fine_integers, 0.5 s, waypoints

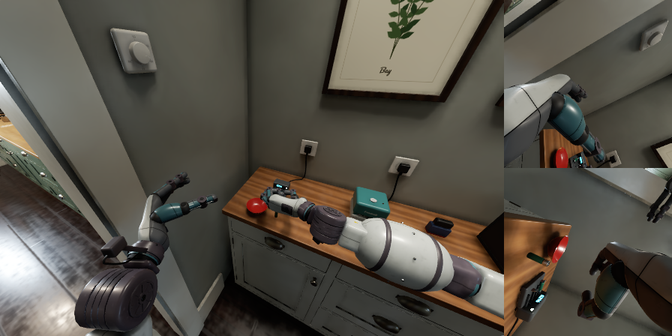R 672 -298 154, 92 -35 -17, 35 94 0, 25, tips 24 27 133, 25 90 135, 8 54 93. L 585 10 311, 49 -87 8, -87 -49 4, 119, tips 21 13 152, 30 -130 154, 6 -130 154. Camera 194 -28 607, 80 -26 -54, -31 -95 0
67181,-29848,15374,3084,17168,-2663,2483,2408,2698,13309,2469,9006,13515,833,5437,9289,58519,957,31057,15113,-8451,16015,11900,2138,1348,15195,2993,-12955,15362,574,-13005,15449

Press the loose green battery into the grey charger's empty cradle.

66899,-29482,7563,3085,17172,-2663,2515,2410,2693,13302,2435,9004,13504,831,5438,9300,58531,962,31055,15108,-8450,16020,11900,2136,1348,15195,2993,-12955,15362,574,-13005,15449
